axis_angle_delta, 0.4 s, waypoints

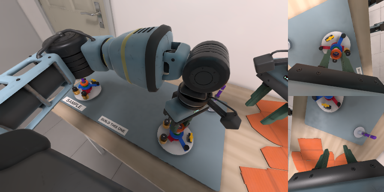R 495 -181 166, 1 0 -100, 89 46 1, 46. L 422 -4 89, -1 0 -100, -76 65 0, 33. Base. Head 22 47. Camera 217 30 414, 63 26 -73, 38 -93 0

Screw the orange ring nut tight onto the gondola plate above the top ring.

right position: 0.0 0.0 0.0
left position: 0.0 0.0 -1.2; rotation: -0.33 -0.92 -0.21 0.1; gripper: 2.2
base: 0.0 0.0 0.0
head: -0.1 0.0
